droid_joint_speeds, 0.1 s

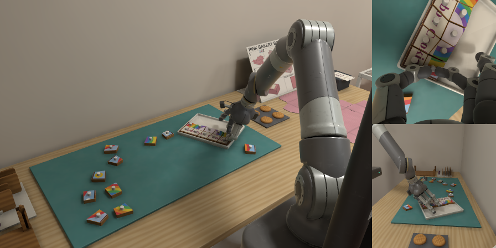R joints 39 43 9 93 15 39 -23, 661 -272 40, 36 16 -92, 74 -64 17, 5, tips 0 -17 158, 30 96 176, 0 12 160, -30 105 172. Torso joints 769. Base. Camera -216 596 806, 70 -51 -51, -59 -81 0

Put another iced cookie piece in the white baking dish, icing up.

[0.03, -0.04, 0.04, 0.07, 0.05, -0.11, -0.03, 1.00, 0.000, -0.019, 0.015, 0.000, 0.000, 0.000, 0.000, 0.035, 0.021, 0.000, -0.009, 0.010, -0.001, 0.000, 0.000, 0.00]
